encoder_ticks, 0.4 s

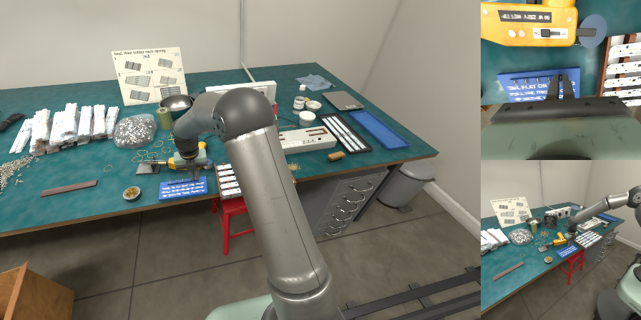R joints -14 38 9 92 -7 51 27, 568 199 33, 0 0 -100, -1 -100 0, 7. Torso joints 375. Base. Camera 12 133 641, 70 -14 -70, -20 -98 0
1884,2477,2149,3092,1969,2628,2352,7,375,0,0,2048

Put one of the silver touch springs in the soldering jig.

1884,2476,2149,3093,1969,2628,2352,10,375,0,0,2048
